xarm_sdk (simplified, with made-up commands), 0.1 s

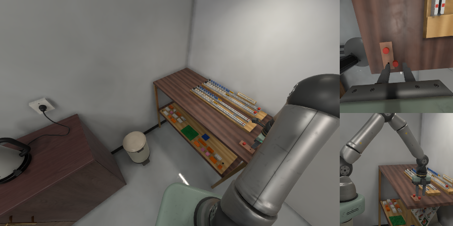R 466 -234 873, 0 0 -100, 80 -60 0, 33. Base. Camera 8 171 1544, 63 18 -75, 27 -96 0
arm.set_servo_cartesian([466.0, -234.5, 873.2, 180.0, 0.0, 53.4])
arm.set_gripper_position(255)
base.move(0.0, 0.0, 0.0)

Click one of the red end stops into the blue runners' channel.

arm.set_servo_cartesian([465.9, -233.9, 868.7, 180.0, 0.0, 53.3])
